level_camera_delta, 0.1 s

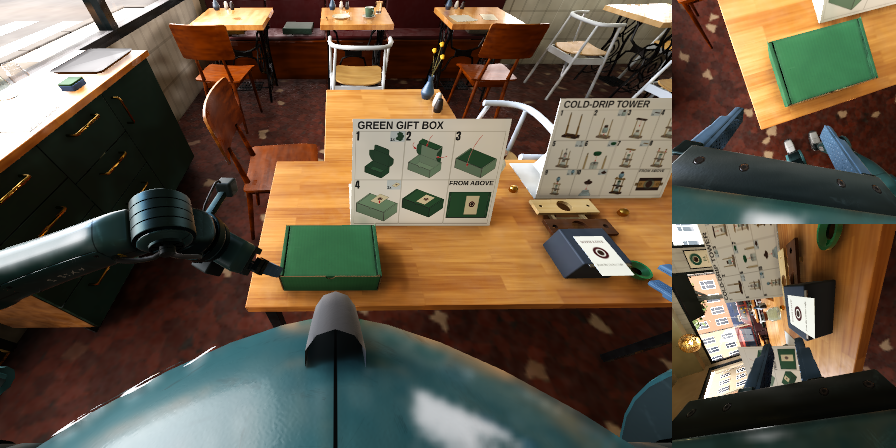R 646 464 251, -6 35 93, 10 93 -34, 30. L -161 423 273, 19 92 35, 87 1 -49, 108. Base. Head 0 50. Camera 618, 0 77 64, 100 0 0

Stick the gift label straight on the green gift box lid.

R519502495502508506500 L500500500 B500500500
